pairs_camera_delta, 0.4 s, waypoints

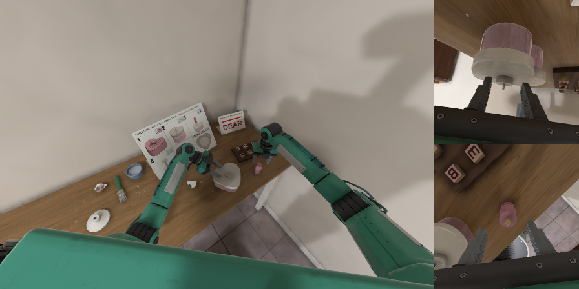R 232 87 814, 0 67 74, 100 7 -6, 63. L 11 138 799, 76 50 40, 15 -74 65, 46. Base. Camera 780, 0 -67 -74

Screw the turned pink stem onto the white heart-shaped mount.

R: position x=+0 y=+0 z=+0 | L: position x=+1 y=+4 z=+5 grip=+1 | base forward=+1 left=+0 turn_left=+0.0
